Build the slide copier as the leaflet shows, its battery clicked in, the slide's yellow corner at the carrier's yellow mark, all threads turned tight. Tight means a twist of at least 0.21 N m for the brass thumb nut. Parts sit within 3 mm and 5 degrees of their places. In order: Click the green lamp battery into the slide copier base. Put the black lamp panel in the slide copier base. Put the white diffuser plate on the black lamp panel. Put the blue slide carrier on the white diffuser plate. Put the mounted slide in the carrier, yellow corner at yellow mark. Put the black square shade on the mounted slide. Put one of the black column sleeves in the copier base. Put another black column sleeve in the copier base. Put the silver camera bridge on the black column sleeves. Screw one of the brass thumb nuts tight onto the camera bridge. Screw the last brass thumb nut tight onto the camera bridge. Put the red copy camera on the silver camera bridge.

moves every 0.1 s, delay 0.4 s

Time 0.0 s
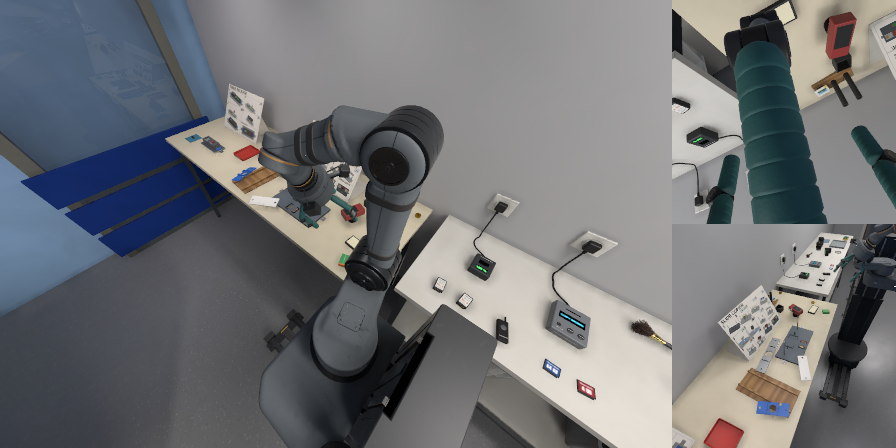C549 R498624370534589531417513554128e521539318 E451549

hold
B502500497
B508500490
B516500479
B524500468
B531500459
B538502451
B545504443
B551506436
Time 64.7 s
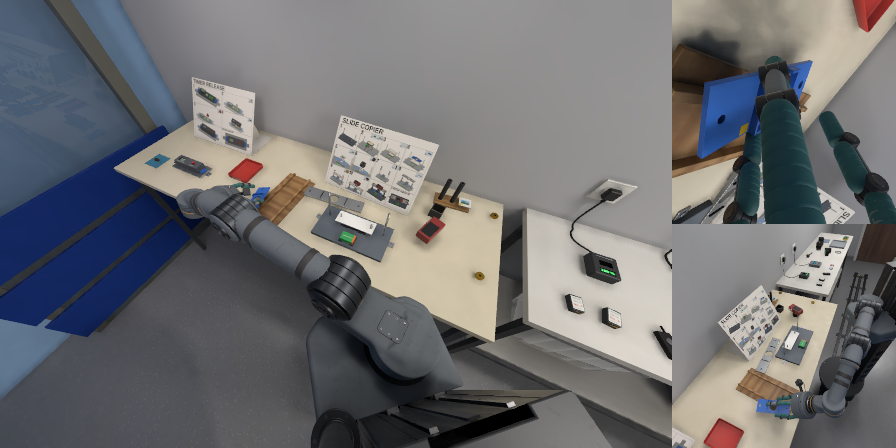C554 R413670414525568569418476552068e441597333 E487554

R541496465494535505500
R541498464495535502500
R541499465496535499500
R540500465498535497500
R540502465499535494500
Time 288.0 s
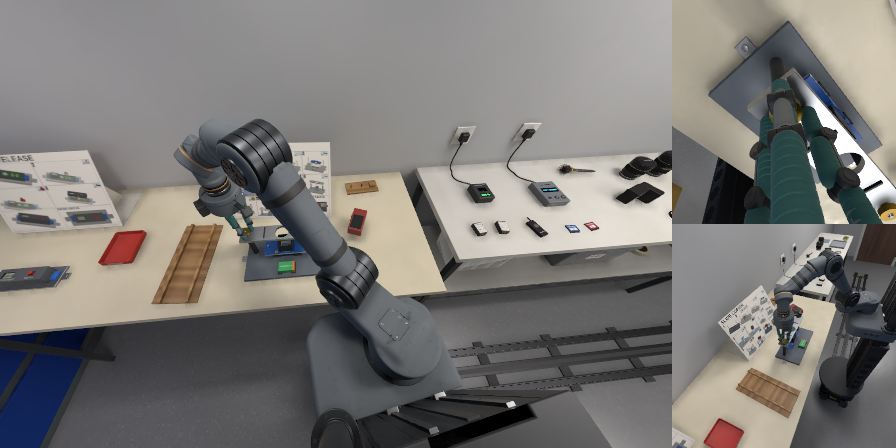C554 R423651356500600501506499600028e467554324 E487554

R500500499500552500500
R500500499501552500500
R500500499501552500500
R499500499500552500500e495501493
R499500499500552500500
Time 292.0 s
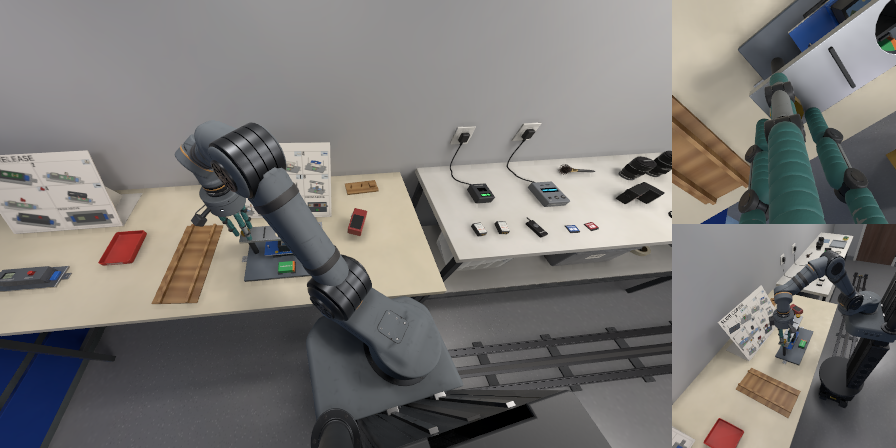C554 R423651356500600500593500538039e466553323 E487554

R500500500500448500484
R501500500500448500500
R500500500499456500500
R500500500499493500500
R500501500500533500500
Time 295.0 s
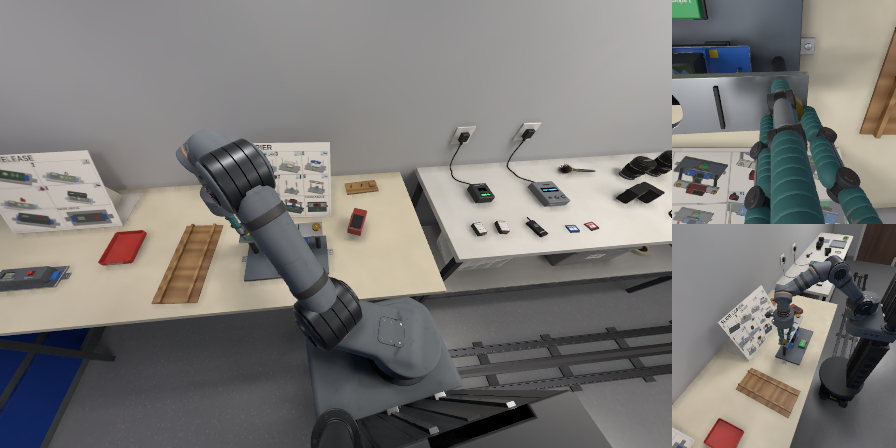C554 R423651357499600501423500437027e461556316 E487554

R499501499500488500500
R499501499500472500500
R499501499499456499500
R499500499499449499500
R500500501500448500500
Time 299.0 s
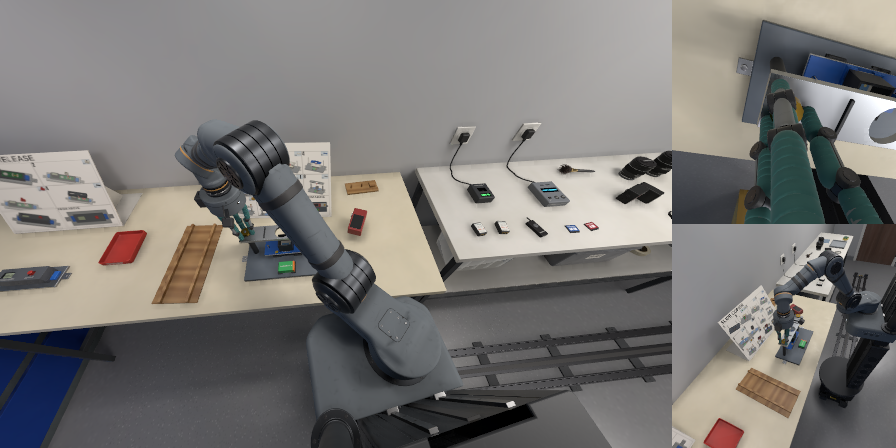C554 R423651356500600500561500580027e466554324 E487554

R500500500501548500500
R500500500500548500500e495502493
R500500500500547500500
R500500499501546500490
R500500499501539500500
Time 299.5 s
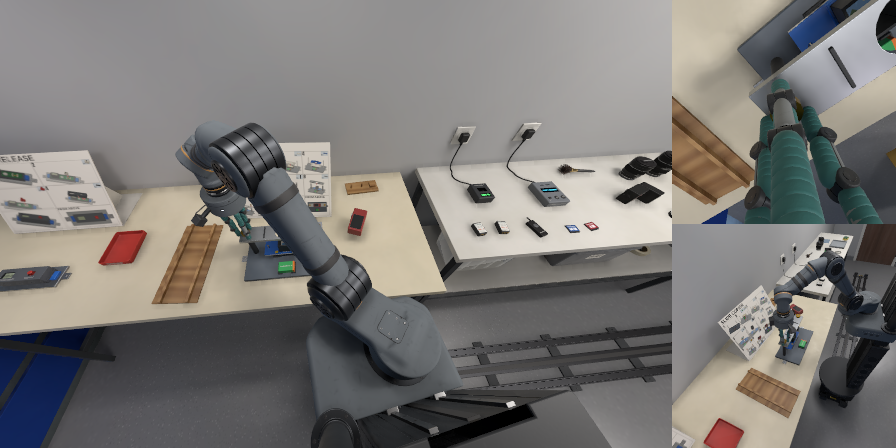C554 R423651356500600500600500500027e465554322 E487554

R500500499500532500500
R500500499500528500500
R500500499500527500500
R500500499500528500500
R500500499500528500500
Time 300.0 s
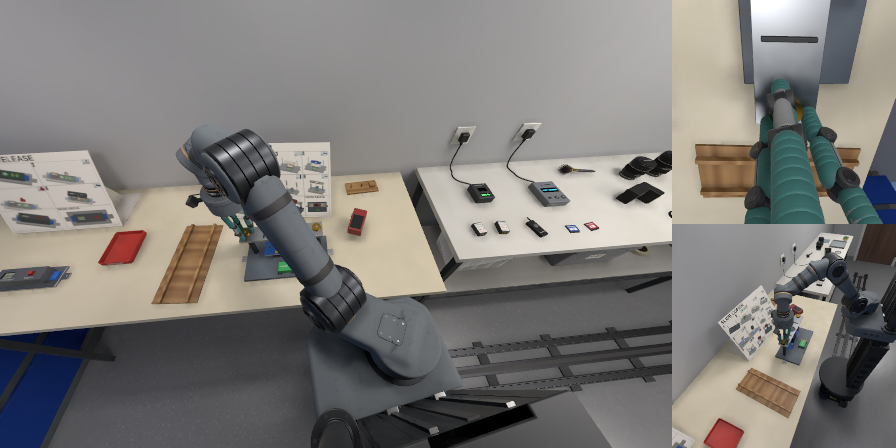C554 R423651356499600500568501426027e463555319 E487554

R500500499500528500500
R500500499500529500500
R500500499500529500500
R500500499500528500500
R500500500500500500500
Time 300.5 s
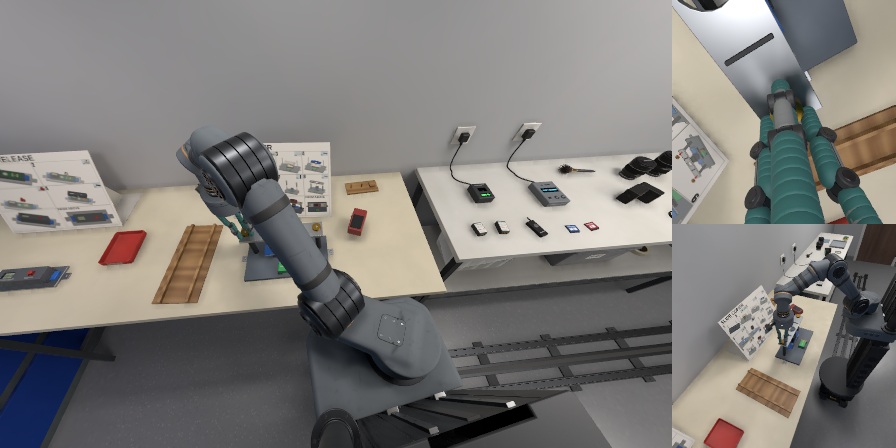C554 R423651357499600500521500402027e462555318 E487554

hold
hold
hold
hold
R500500500500500500500
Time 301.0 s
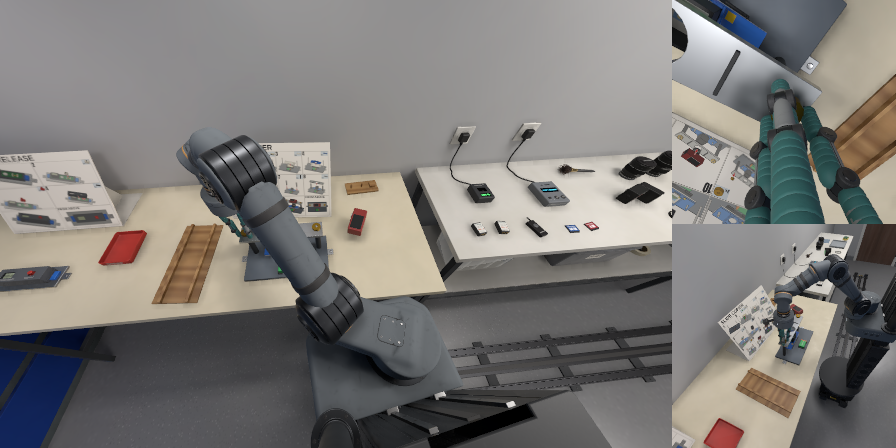C554 R423651357499600501493500400027e462555318 E487554

R500500500500507500500
R500500500500514500500
R499500500500519500500
R499500500500520500500
R499500500501520500500
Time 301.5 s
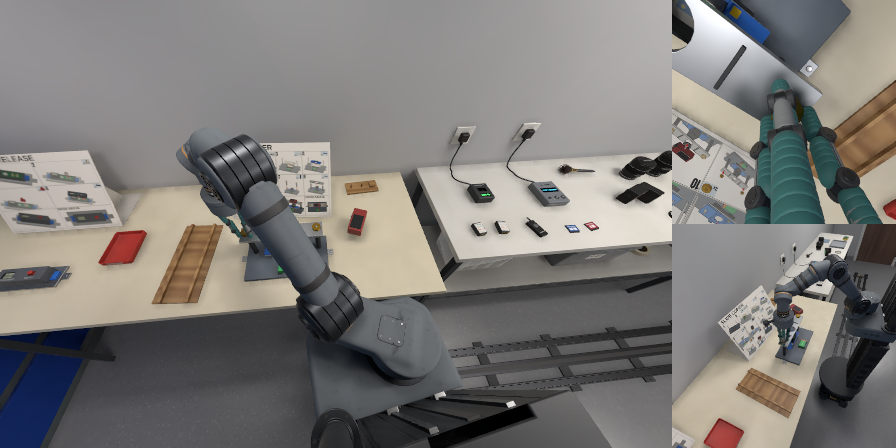C554 R423651357499600500491500400027e462555318 E487554

R499500500501519500500
R499500501500513500500
R499500501
hold
hold
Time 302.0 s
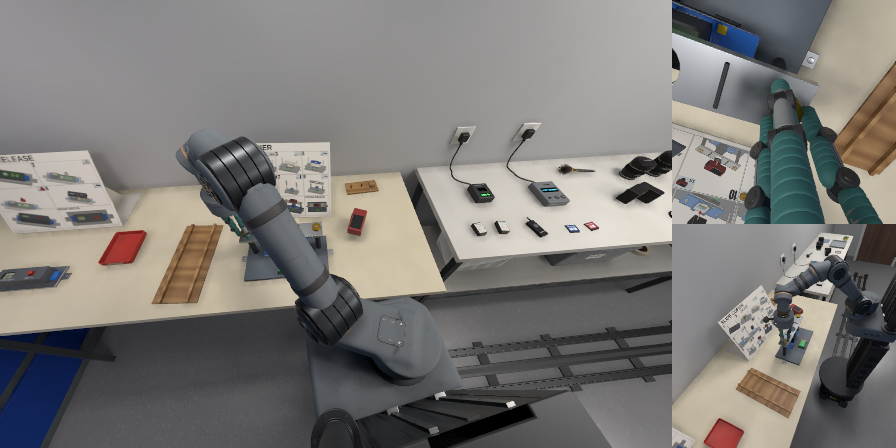C554 R423651356500600501460501408027e462556317 E487554

R499500501501501500517
hold
hold
hold
hold
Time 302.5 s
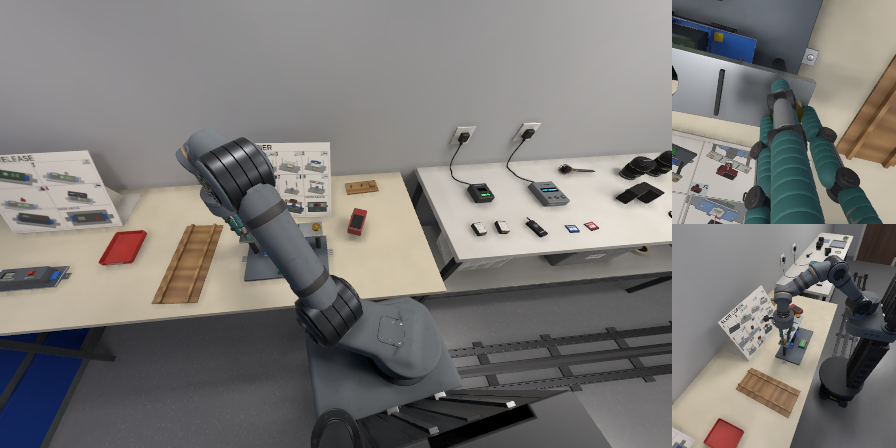C554 R423651356500600500455500410027e461556317 E487554

R501500500
hold
hold
hold
R500489500
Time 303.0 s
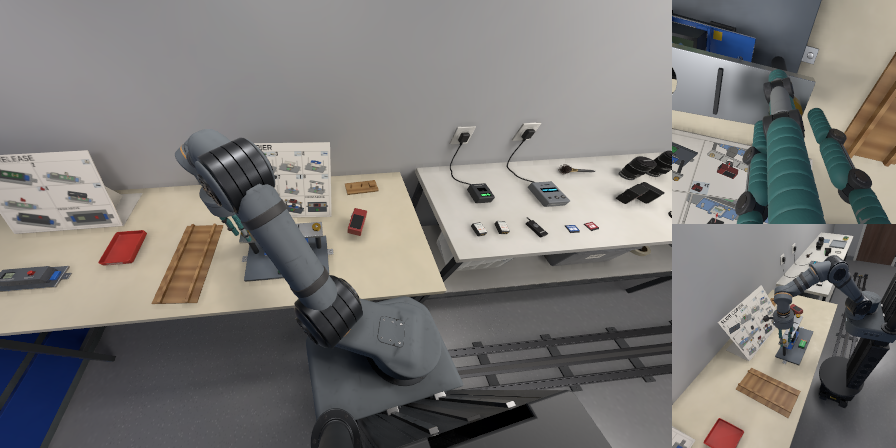C554 R423651357500600501455501411044e461556317 E487554

R502478501499499501534
R513472504498496501500
R526472508496492501500
R541480512492486503500
R553489515490481504500
R560494518490480505500
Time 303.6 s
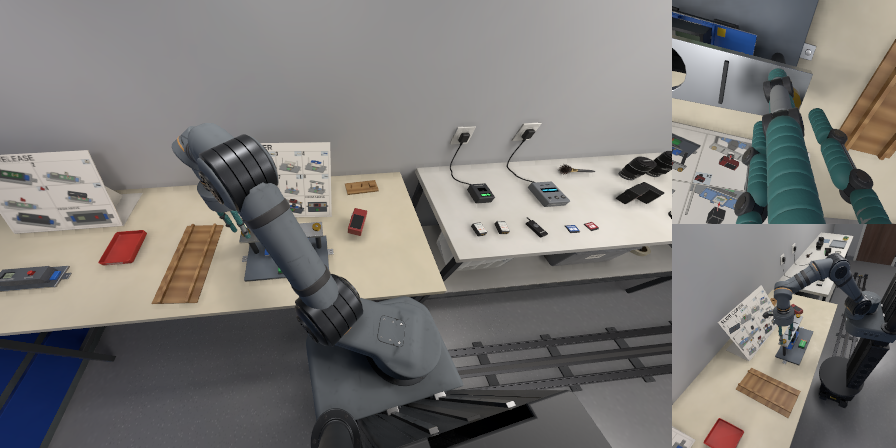C554 R425643358499600500458499409053e465553317 E487554

R560496517490480506500
R560498517490479506500
R559499517490479507500
R559500517490480508500
R559501518491481509500
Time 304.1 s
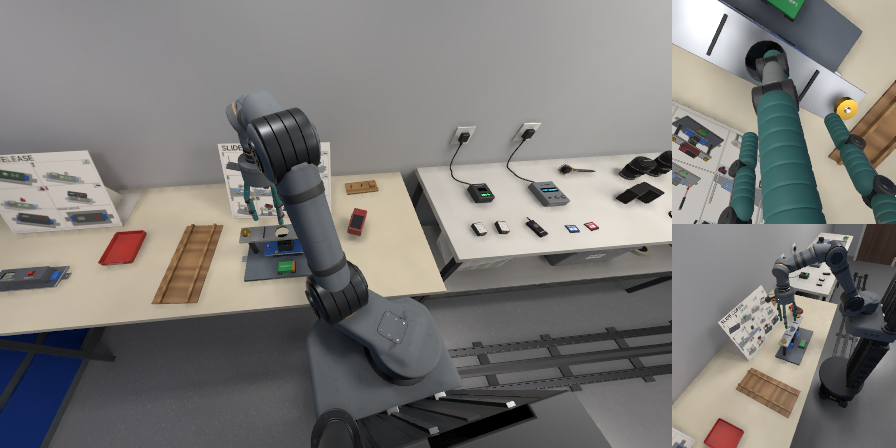C554 R453636366493598484491483402078e484548327 E487554

R559501518492481510500
R559501517492481510500
R559502517492481511500
R559504517492482512500
R558509518493483513500
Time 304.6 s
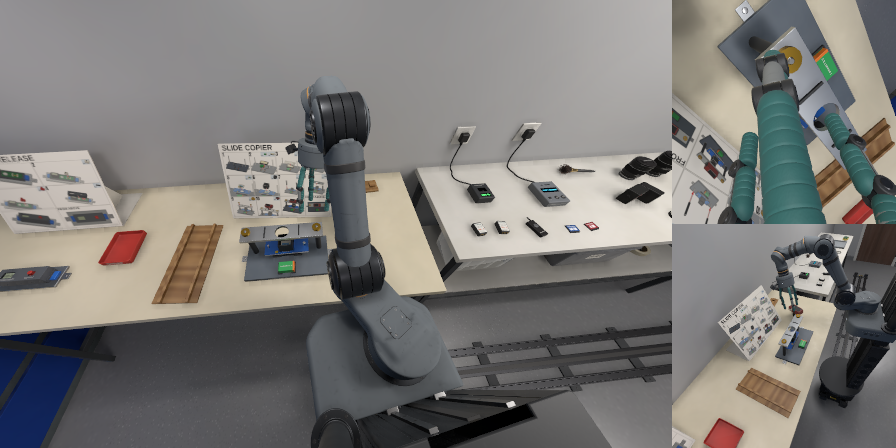C554 R486636375488593464532469410078e505551346 E487554

R553515517494484512500
R534530510496490508500
R513541503498496503500
R500536500
R498524500
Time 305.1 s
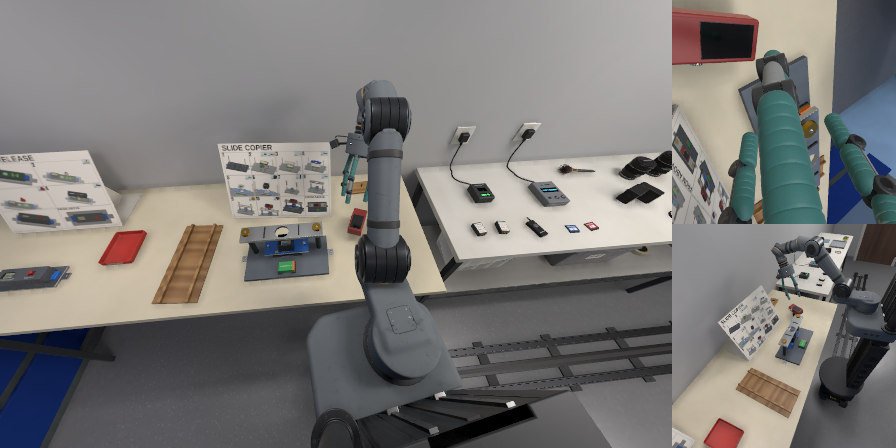C554 R518640384483583447566470431078e529565366 E487554

R500512501
hold
hold
hold
hold
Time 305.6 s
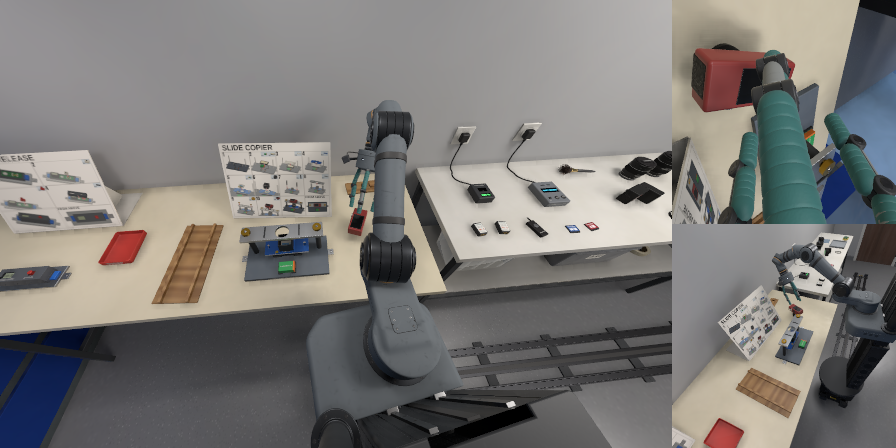C554 R522656385482581444569470434078e532573372 E487554

hold
R498509497500499500500
R495519495501498501500
R494522494
R495521493
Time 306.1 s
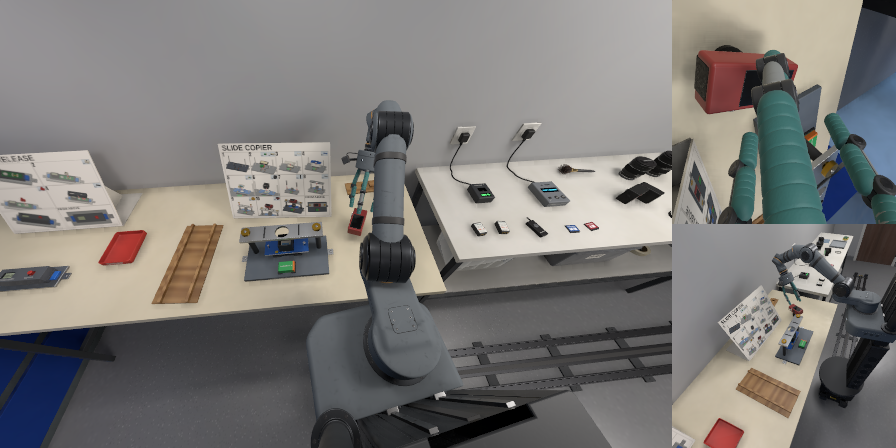C554 R522656385482582445569471434078e531572372 E487554

R497517494
R498511496
R499507498
R500504499
R500502499500499500500
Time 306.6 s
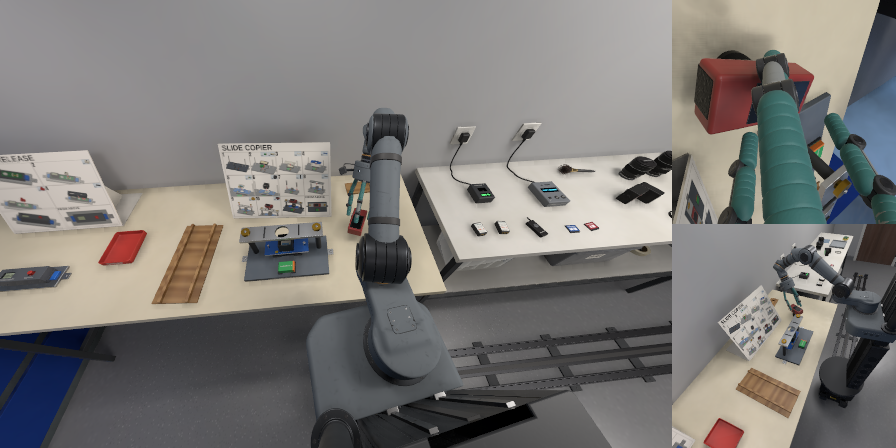C554 R519666382482582445571472435078e529575372 E487554

hold
hold
hold
R500500500500500500475
R500500499
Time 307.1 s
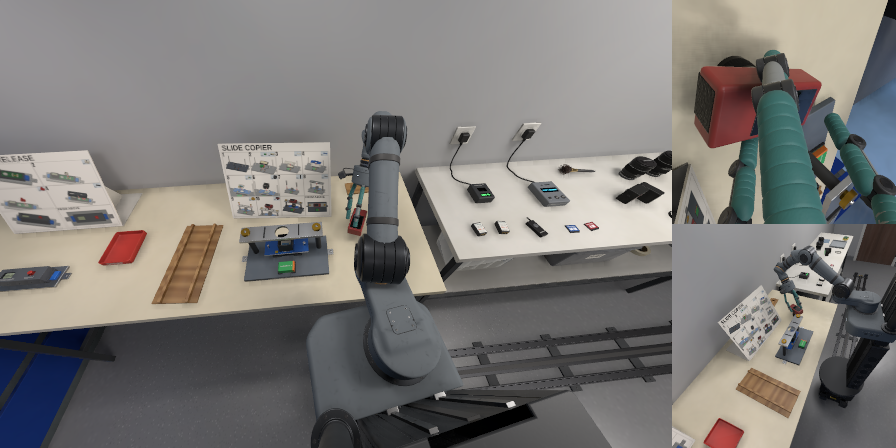C554 R519668381483582445571472436078e528575373 E487554

hold
hold
hold
hold
hold
hold
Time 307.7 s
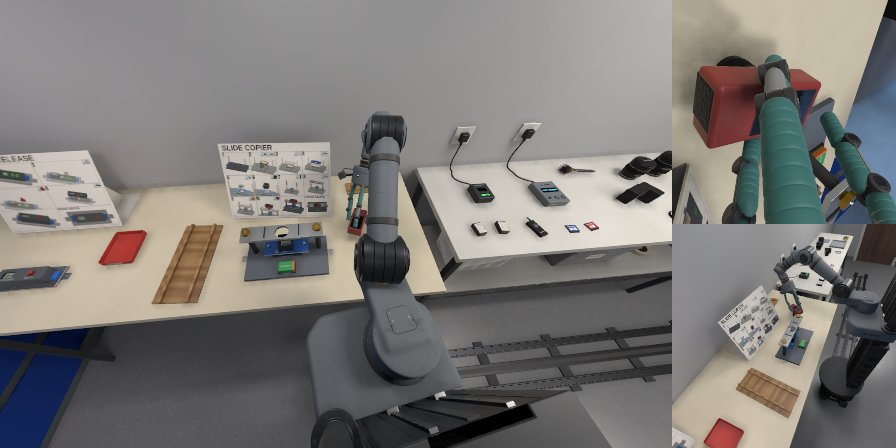C554 R519668381483582445571472436064e528575373 E487554

hold
R499490500
R499479500
R498466499501501500500
R496455498501503499500
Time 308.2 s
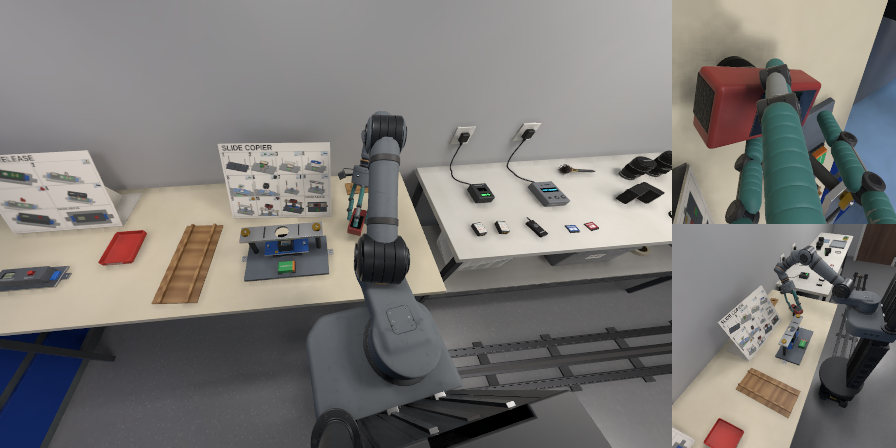C554 R519668381483582445571472436063e528575372 E487554

R491448496501505499500
R484447494501507499500
R474451491501512498500
R466457488502516497500e482475468
R458466485503520498500
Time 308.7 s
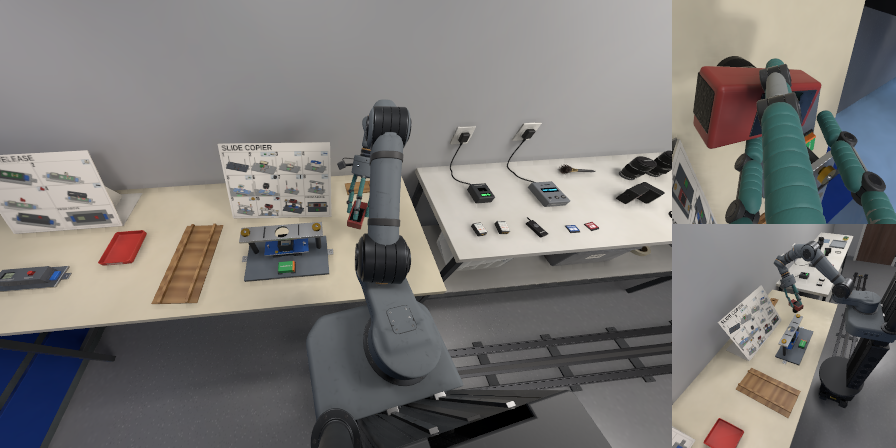C554 R517651381482583448569473433063e527563365 E487554

R450474483503524498500
R448484482502526499500
R446492481502527500500
R445497481501527501500
R445500481500527502500
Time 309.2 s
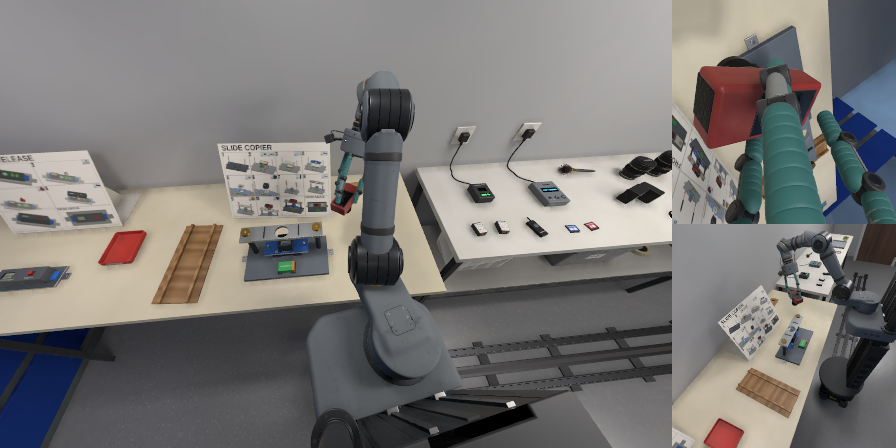C554 R499628375471587459544475414063e518548345 E487554

R447502482499527503500
R451503484499525504500
R459505486498521504500
R468507489498516504500
R480509494499510503500
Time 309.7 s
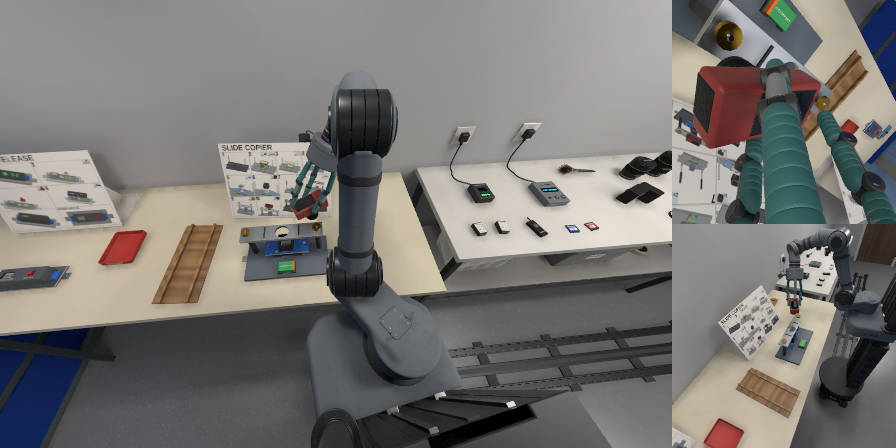C554 R469626365453586481495476403063e504541321 E487554

R491510497500505501500
R497506499
R500502500500500500500
hold
hold
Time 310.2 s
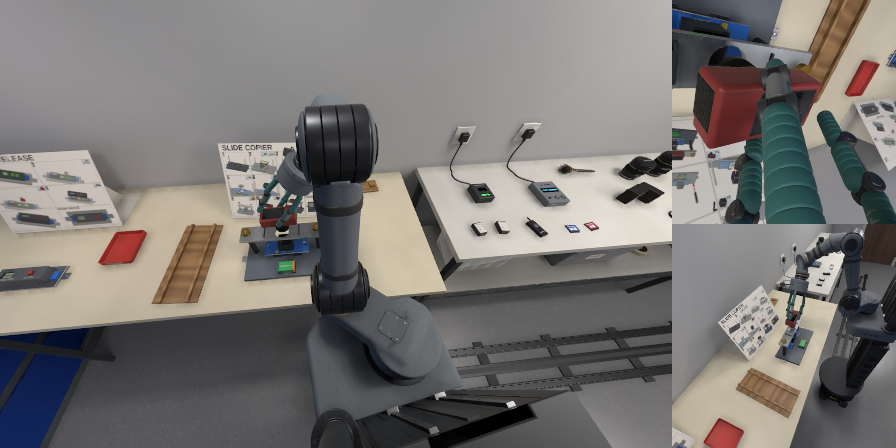C554 R451630359443582495467472410063e498540311 E487554

hold
hold
R500501500500499501500
R499504501500499502500
R500505501
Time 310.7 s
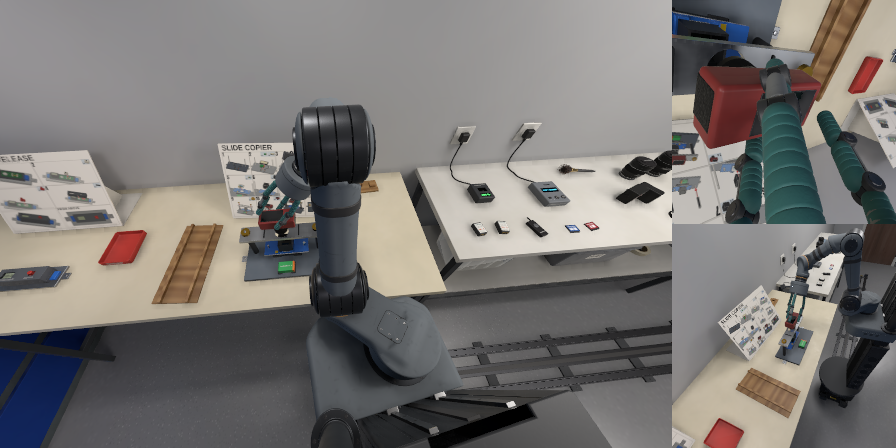C554 R450631359443582496466472410063e498540311 E487554

R500504500501500501500
R500504500
R500505499
R500504500
R501504500
R500505500
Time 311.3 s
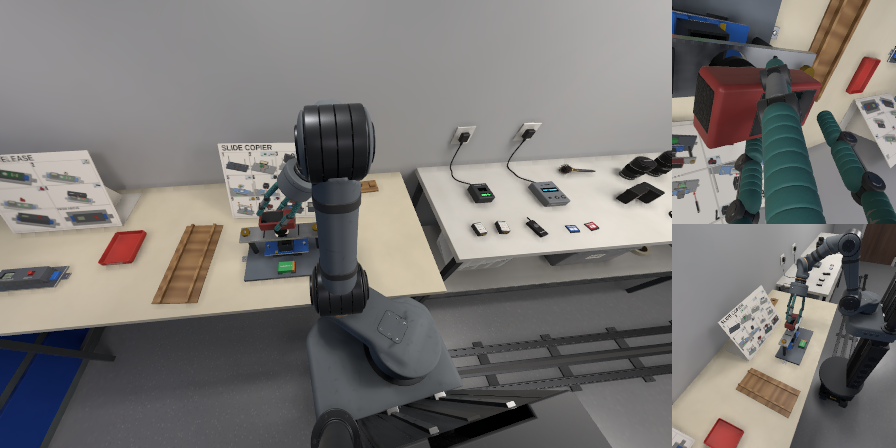C554 R450633359441581496468472410063e498541313 E487554

R500504500
hold
hold
hold
R500500500
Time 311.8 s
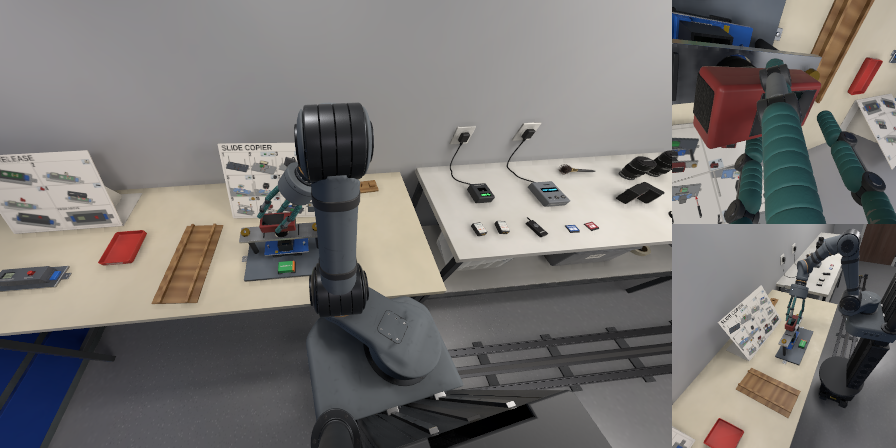C554 R450637359441581496468472410063e498541315 E487554

R500505500
R500510500
R500513500
R500512500
R500510500
R500507500
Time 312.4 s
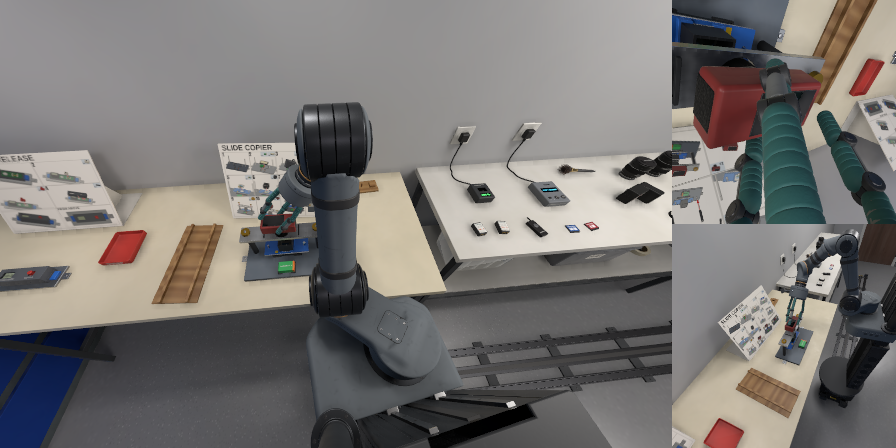C554 R450639359441581496468472410063e498542317 E487554

R500505500
R500503500
hold
hold
R500501500500500501510
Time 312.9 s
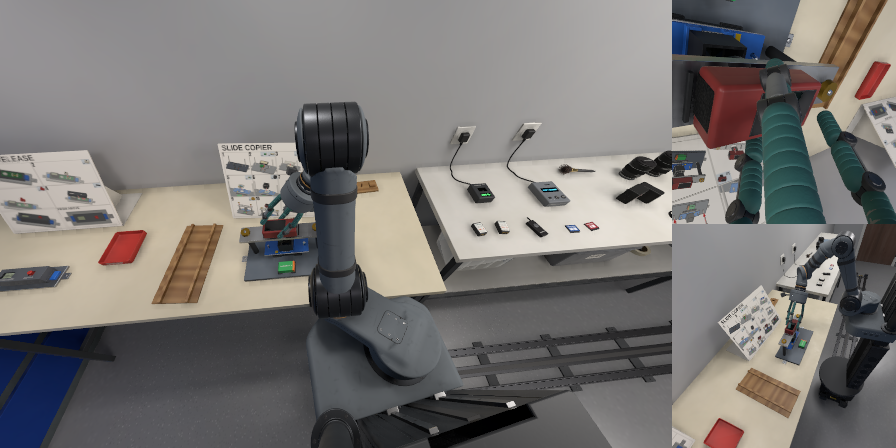C554 R450645359441581496468472410063e497543320 E487554

hold
hold
hold
hold
hold
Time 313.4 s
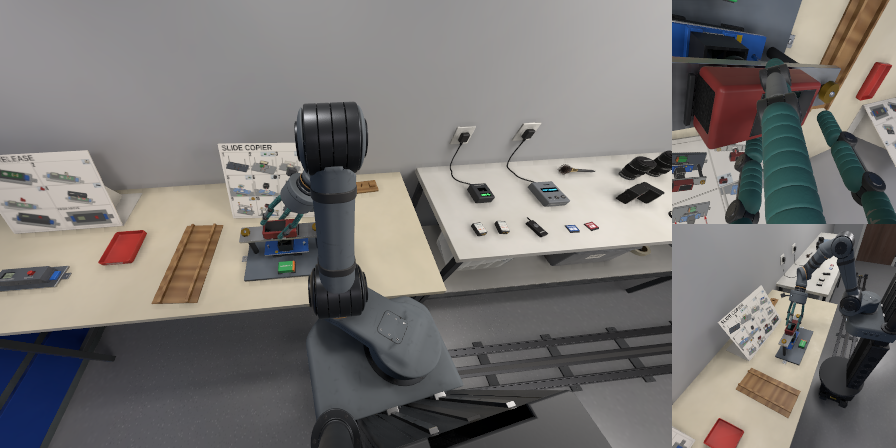C554 R450645359441581496468472410068e497544321 E487554

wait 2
R505491500
R510481499
R516473494
R521468487
R524470478
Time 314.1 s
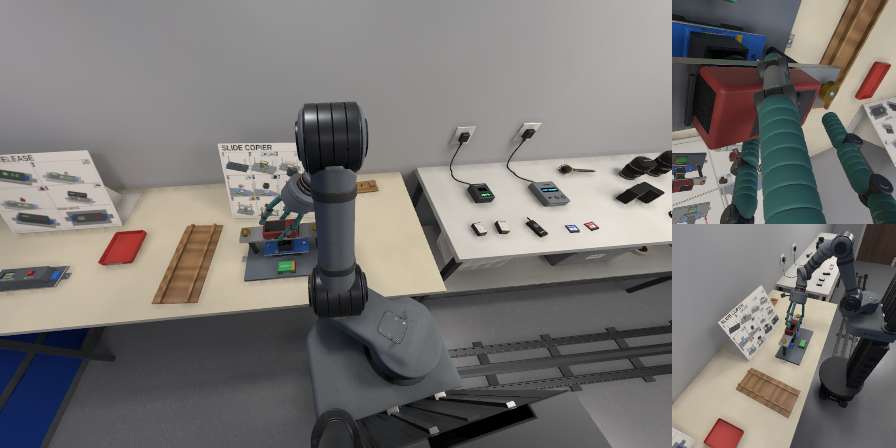C554 R450645359441581496468471410073e498543320 E487554

R524474471
R523477469
R522479471e497499468
R517484478e493500478
R510490485e494500488
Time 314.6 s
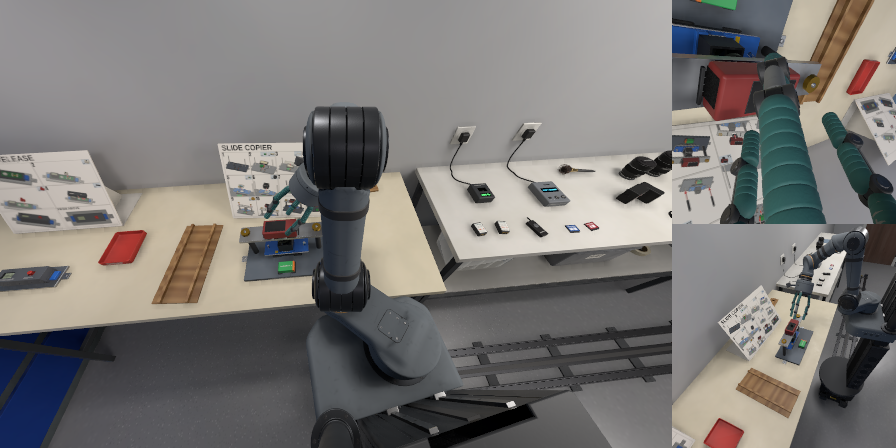C554 R461629352441581497467473410073e502538302 E487554

R504495492
hold
hold
R500501500
hold
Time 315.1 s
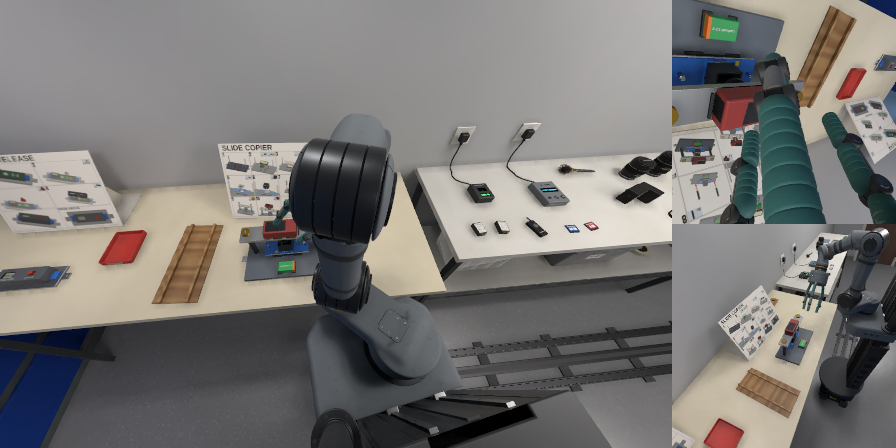C554 R470620340441581497467473409073e500538289 E487554

hold
hold
hold
hold
hold
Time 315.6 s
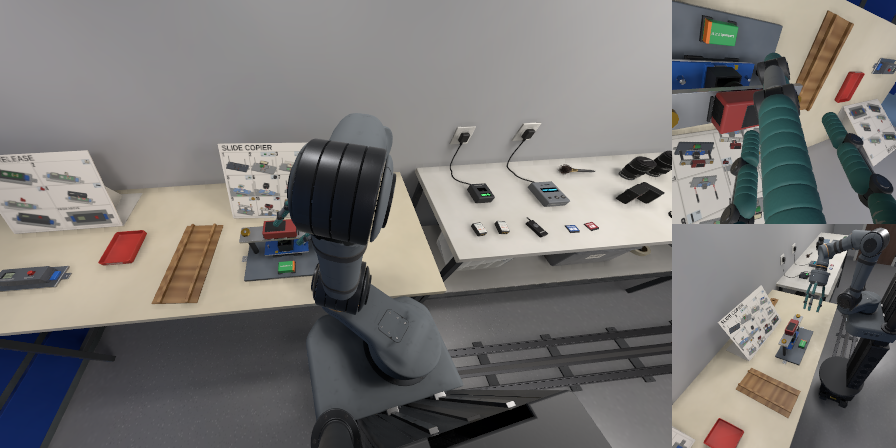C554 R470620339441580496468472410073e500538290 E487554

hold
hold
hold
hold
hold
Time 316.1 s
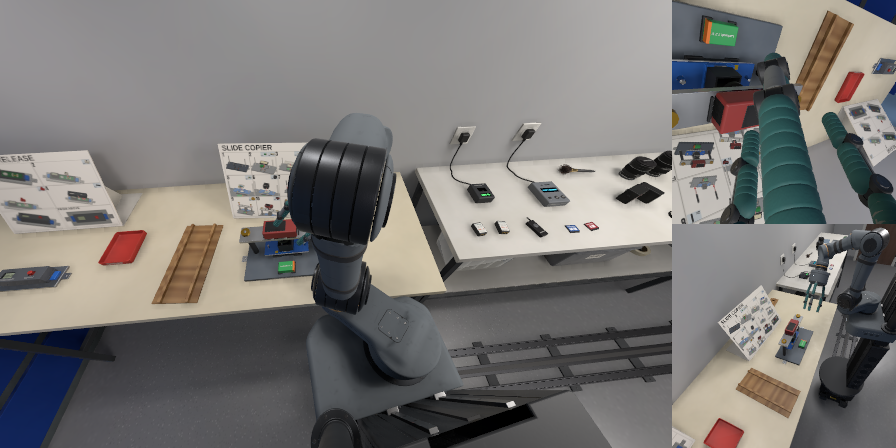C554 R470620339441580496468472409073e500538290 E487554

hold
hold
hold
hold
hold
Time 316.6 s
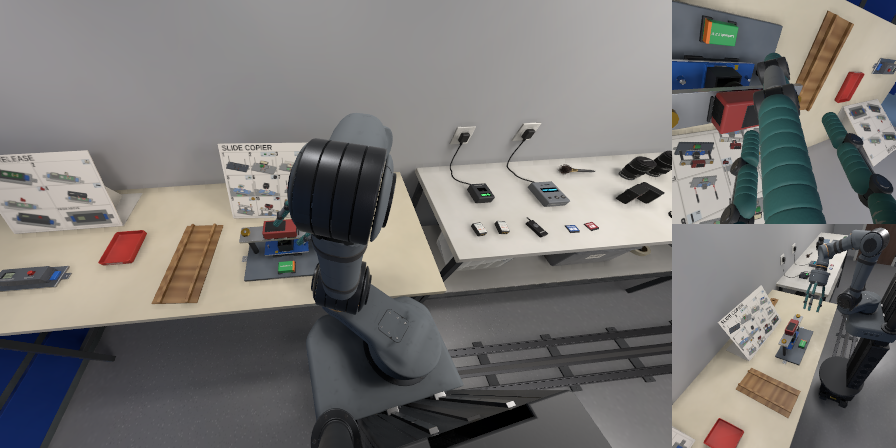C554 R470620339441580496468472409073e500538290 E487554

done
